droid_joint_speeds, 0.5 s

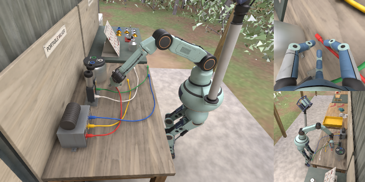R joints -25 54 78 -61 58 -52, 605 96 869, 33 -62 -71, -34 63 -70, 27, tips 0 -21 147, 19 11 147, -19 11 147. Torso joints 288. Base. Camera 291 1057 1607, 10 -77 -63, -98 -20 8

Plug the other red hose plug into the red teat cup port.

[0.10, 0.10, -0.10, -0.02, -0.04, -0.02, 0.81, 0.000, 0.000, 0.000, 0.000, 0.000, 0.000, 0.000, 0.000, 0.000, 0.000, 0.000, 0.000, 0.000]
